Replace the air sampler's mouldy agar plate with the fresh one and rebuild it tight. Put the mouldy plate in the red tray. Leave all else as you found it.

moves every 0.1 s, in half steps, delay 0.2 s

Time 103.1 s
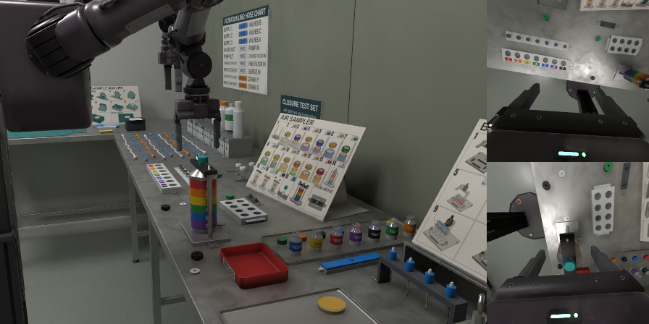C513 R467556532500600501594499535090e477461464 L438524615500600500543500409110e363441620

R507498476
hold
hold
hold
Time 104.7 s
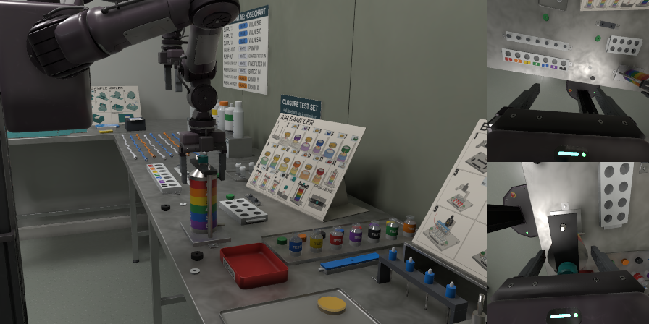C513 R470577524500600500594500535090e480471459 L438524615500600500543500410110e363441620

hold
R499498496500500500460
R499498496500500500460
R499500498500500500460
hold
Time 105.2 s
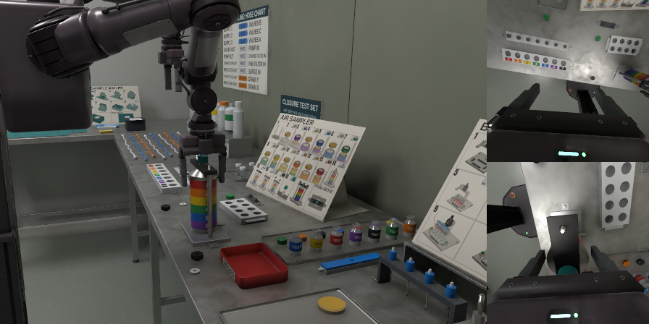C513 R470578524500600500594500535090e480472460 L438524615500600500543500410110e363441620

R499498498500500500460
R497498497500500500460
R499498498500500500490
R499498498500500500490
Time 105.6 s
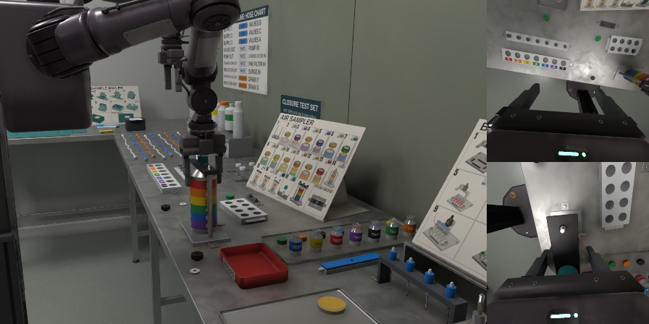C513 R470578524500600500594500535072e480472460 L438524615500600500543500410110e363441620

R499498498500500500490
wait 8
R497482497
R497464497
R499446498
R496432501
